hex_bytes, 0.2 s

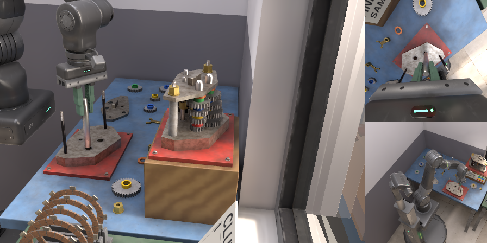R -229 416 917, 0 100 0, -73 0 -69, 17. Base. Camera 566, 1 44 90, 100 -3 0

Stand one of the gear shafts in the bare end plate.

7F480181B800800800FFC800800800
